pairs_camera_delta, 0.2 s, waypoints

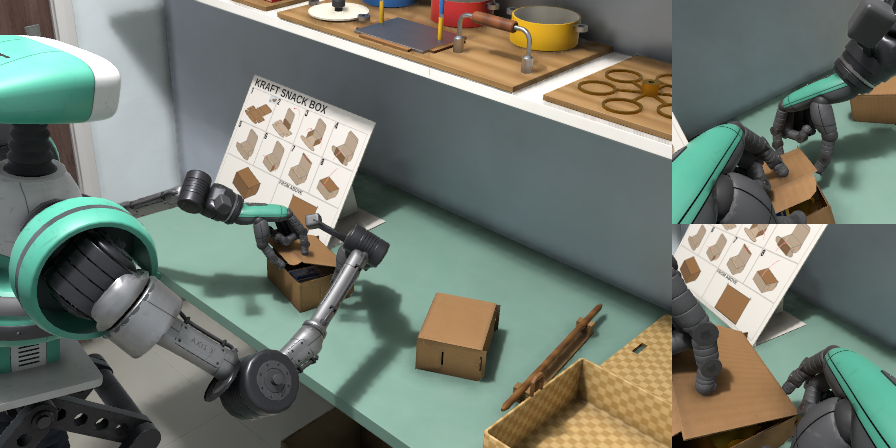R 9 90 1714, -33 64 70, 33 -61 72, 36, tips 15 12 124, 15 82 125, 6 43 74, -10 41 66, -21 39 60. L -84 61 1676, 42 87 26, -84 48 -26, 22, tips 15 -21 124, 15 -73 125, 7 -43 74, -10 -40 66, -21 -39 59. Base. Camera 984, 0 -87 -49

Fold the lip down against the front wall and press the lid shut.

R: position x=+0 y=+0 z=+0 grip=-1 thumb thumb_x=+0 thumb_y=+0 thumb_z=+0 index index_x=+1 index_y=+0 index_z=-1 middle middle_x=+0 middle_y=+0 middle_z=+0 ring ring_x=+0 ring_y=+0 ring_z=+0 little little_x=+0 little_y=+0 little_z=+0 | L: position x=-3 y=+6 z=+2 rotation rx=-2.0 ry=-2.0 rz=+3.5 grip=+1 thumb thumb_x=+0 thumb_y=+0 thumb_z=+0 index index_x=+0 index_y=+0 index_z=+0 middle middle_x=+0 middle_y=+0 middle_z=+0 ring ring_x=+0 ring_y=+0 ring_z=+0 little little_x=+0 little_y=+0 little_z=+0 | base forward=+0 left=+0 turn_left=+0.0
